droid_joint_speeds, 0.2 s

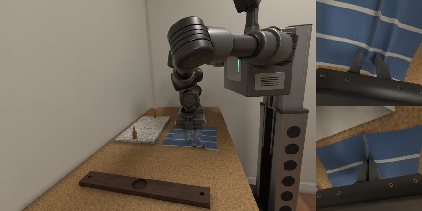R joints 95 -15 -113 104 -69 3 -51, 349 40 14, -2 -10 -99, -98 18 0, 2. L joints 96 36 -121 129 -55 -10 77, 380 200 15, -3 -17 -98, -98 19 0, 30. Torso joints 691. Base. Camera 429 906 339, 12 -97 -21, -99 -11 -8

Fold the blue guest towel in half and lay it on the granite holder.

[0.00, 0.00, 0.00, 0.00, 0.00, 0.00, 0.00, 0.97, -0.01, 0.01, 0.00, 0.02, 0.01, -0.04, -0.01, 0.75, 0.000, 0.000, 0.000, 0.00]
